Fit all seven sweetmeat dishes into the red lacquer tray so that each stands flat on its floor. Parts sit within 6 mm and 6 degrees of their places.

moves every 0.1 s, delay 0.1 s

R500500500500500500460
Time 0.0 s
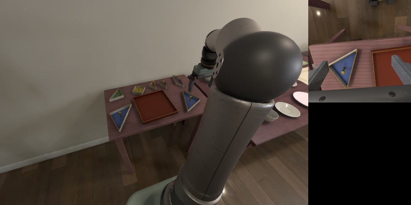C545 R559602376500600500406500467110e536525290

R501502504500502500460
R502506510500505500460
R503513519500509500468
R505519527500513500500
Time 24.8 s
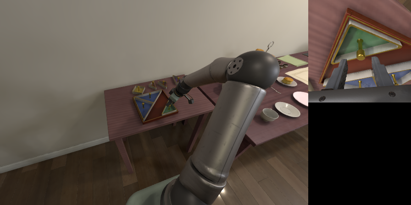C545 R525650401468591525440500420042e557541316

R497493547501514501500
R496498549501514501500
R496500549501514501500
R496500549502515501500
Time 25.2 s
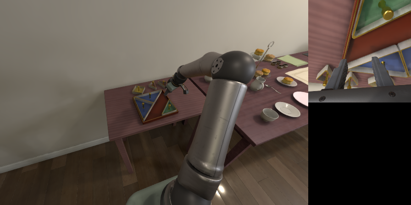C545 R523645420472591532425500434042e551546325

R496500549502515500500
R496500549502514500500
R496501549502514500500
R497501549502514501500
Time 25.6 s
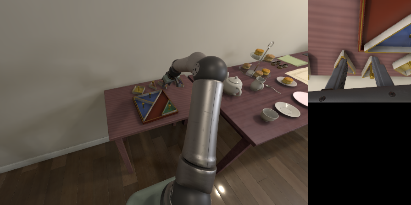C545 R522645440478590538413500450042e542555337

R496502548502514501500
R498506545502514500500
R497510539501512500500
R498512526501507500500
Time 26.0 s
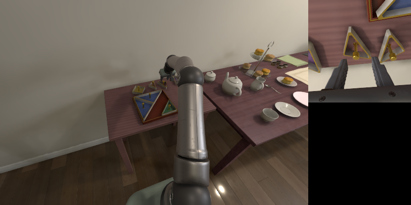C545 R520646461485589544405499469042e532571350

R499512512501503500500
R501506504
hold
R500500500
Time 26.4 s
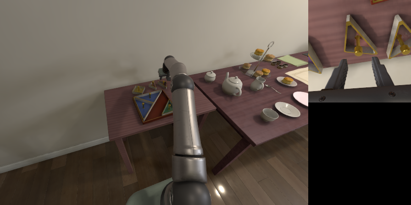C545 R519651470490588545402500479042e529582355

hold
R500501500
R500506500
R500512500
R500516500
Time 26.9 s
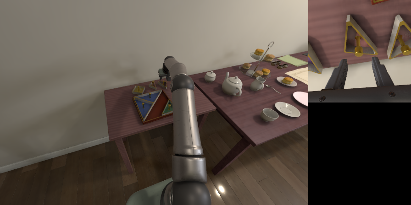C545 R519652471490588546402500479042e529582355

R500516500
R500511500
R500506500500501499460
R500503500500501499460
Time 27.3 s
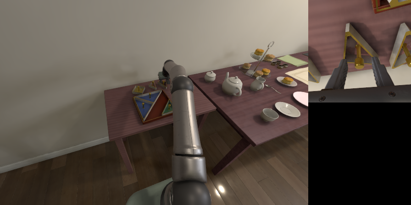C545 R519658470490588546402500479042e529585356

R499502500500500500460
hold
hold
hold
R501493500
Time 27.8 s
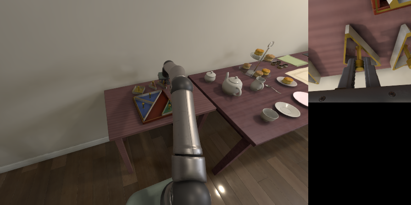C545 R519659471491588546402500479015e529585356

R501484500
R500469498500499500500
R498459495500497500500
R496461484500492500500
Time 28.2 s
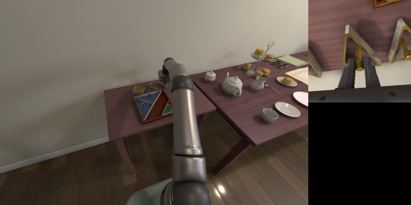C545 R519654470491588546402500479015e529582355

R493472473500487500500
R492483467500484500500
R491493465500483500500
R492498465500483500500
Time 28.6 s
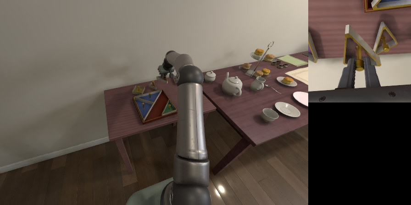C545 R516639460483588544408501462015e533566346

R491499464499483500500
R491500464499483500500
R492500465500482501500
R492500465500482501500
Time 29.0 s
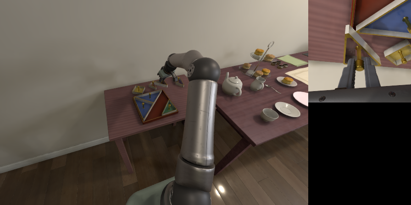C545 R513638444472588537421501439015e541555338

R492500465499483500500
R491500465499483500500
R492500464500483500500e517491485
R492500464500483500500
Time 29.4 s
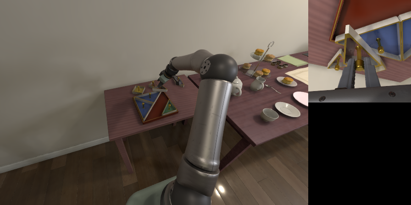C545 R509638428463588528440500420015e548550330

R492500465499482500500
R491500465499482500500
R492501465500483500500
R493502468500485500500
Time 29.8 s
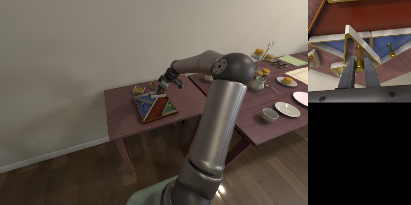C545 R505639412457588517464501407015e554546324

R494503473499487500500
R496505481499491500500
R498506489500495500500
hold
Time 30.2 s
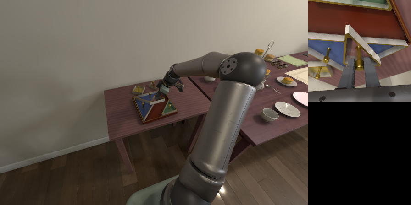C545 R503640400454589508483500401015e557544321

hold
hold
R500500500
R500501500
R500509500
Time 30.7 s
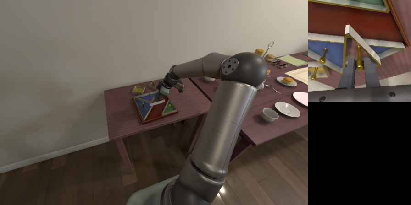C545 R502641399454589508485501401015e557544321

R500518500
R500523500
R500523500
R500521500
